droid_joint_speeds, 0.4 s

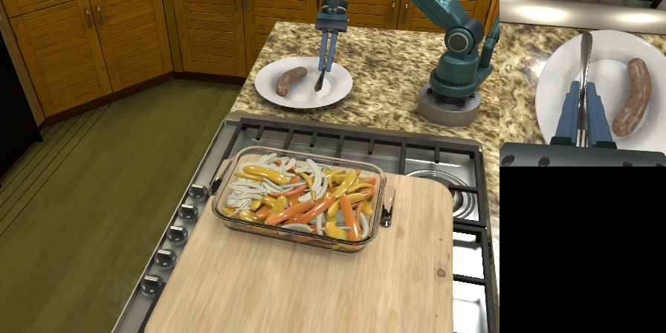R joints -1 49 65 35 83 58, 307 104 67, -24 57 -79, 92 40 0, 9. Camera -355 1139 770, 52 -56 -65, -76 -65 -5

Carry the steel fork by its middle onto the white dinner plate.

[-0.01, 0.09, -0.14, -0.02, 0.04, 0.06, 1.00]
